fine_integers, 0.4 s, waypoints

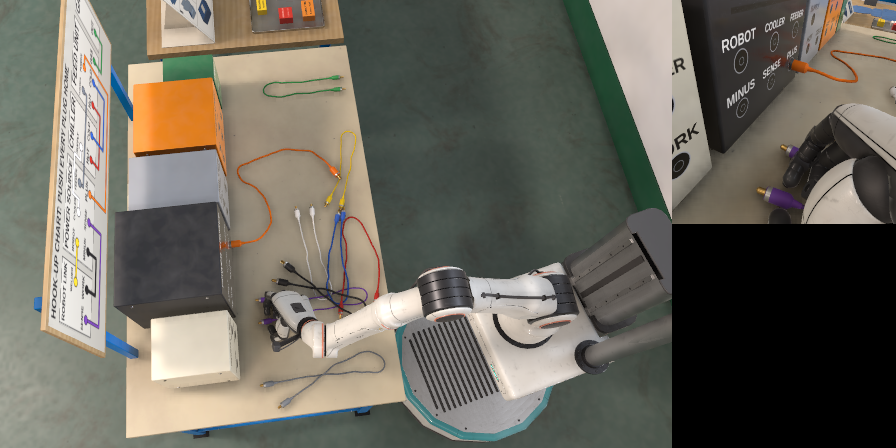R 717 -255 -1, 46 -5 -89, -9 -100 1, 13, tips 24 42 154, 24 91 157, 9 62 105, -14 57 94, -31 56 85. Base. Camera 693 146 1683, -15 -35 -93, -94 33 3
71722,-25517,-123,30212,-1279,7421,1304,2407,4204,15439,2444,9096,15665,898,6180,10517,-1410,5730,9393,-3060,5582,8497,0,0,0

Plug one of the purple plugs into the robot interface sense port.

71810,-25493,246,30090,-1033,8230,548,2407,4704,15440,2444,8596,15665,882,6186,10500,-1418,5748,9270,-2966,5576,8444,-14,55,0
